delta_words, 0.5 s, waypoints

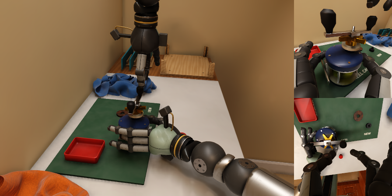R -2 261 657, -1 100 5, 19 -5 98, 34, tips 0 -27 145, 23 102 129, 0 25 147, -23 102 129. L -23 377 591, -73 8 68, 68 0 73, 80, tips 0 52 145, 23 -77 145, 0 -46 147, -23 -77 145. Base. Camera 447, 1 44 90, 100 -3 0

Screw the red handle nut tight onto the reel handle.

R right 101 down 48 near 31 tipnear 2 ccw 11 tipright 1 open 1t500499500i500500500m500500500r500499501 L up 1 tipaway 0 close 15t500460493i500500500m500557479r500500500 B500500500
